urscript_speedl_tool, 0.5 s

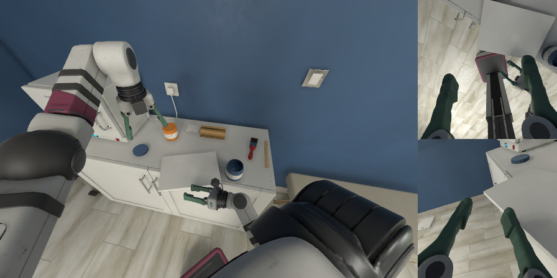R -75 572 251, -94 20 28, 34 49 80, 48. L -205 307 351, 0 100 0, 84 0 55, 100. Camera 1475, 0 71 70, 100 0 0

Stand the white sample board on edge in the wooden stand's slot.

speedl(in_tool([-0.074, 0.032, 0.003, -0.01, 0.42, 1.17]), a=5) # right
rq_move(128) # right
speedl(in_tool([0.000, 0.000, 0.000, 0.00, 0.00, 0.00]), a=5) # left
rq_move(0) # left
